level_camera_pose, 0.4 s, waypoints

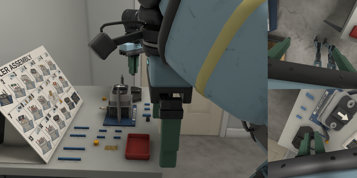R -3 300 905, -1 100 0, -74 -1 -67, 12. L 43 190 288, 0 100 0, 1 0 100, 110. Base. Camera 471, 0 39 92, 100 0 0
R499575476499600500426499433012 L511548322500600500501500600110 B500500500

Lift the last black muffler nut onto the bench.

R508585484499600500401499511000 L511547322
